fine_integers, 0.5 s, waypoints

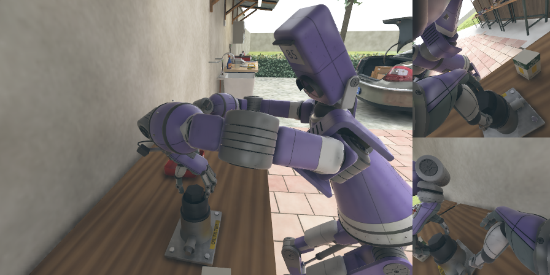R 536 153 1056, -44 61 -66, 82 58 0, 77, tips 15 1 124, 21 92 126, 4 93 125, -13 93 122. L 432 301 1028, 0 0 -100, 99 16 0, 60, tips 15 -9 124, 21 -84 125, 4 -84 125, -13 -84 121. Base. Camera 211 748 1428, 34 -84 -42, -93 -37 -1
53602,15311,105595,-10740,-20760,-4849,7653,1507,91,12438,2107,9232,12555,389,9256,12530,-1276,9297,12172,43157,30116,102833,20337,23884,-30,5990,1476,-910,12434,2113,-8387,12542,426,-8414,12530,-1267,-8449,12126,0,0,0

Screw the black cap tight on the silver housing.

53572,15319,105613,-10737,-20764,-4848,7663,1515,101,12441,2102,9278,12543,394,9274,12531,-1272,9315,12171,43070,30174,102868,6373,30732,53,6012,1435,-863,12432,2110,-8406,12542,381,-8482,12531,-1264,-8468,12127,-5,-3,0
